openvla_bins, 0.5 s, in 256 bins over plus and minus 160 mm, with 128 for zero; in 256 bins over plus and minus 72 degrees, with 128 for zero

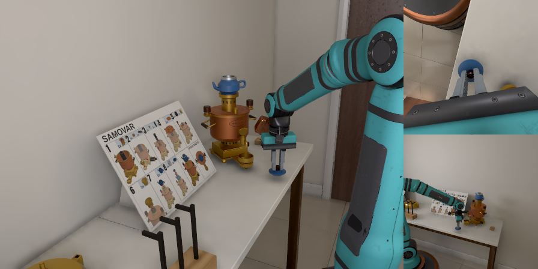R 266 112 1196, 4 94 34, -100 5 -3, 15. Camera 564, -4 -94 -33

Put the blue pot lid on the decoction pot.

119 35 102 127 126 127 23
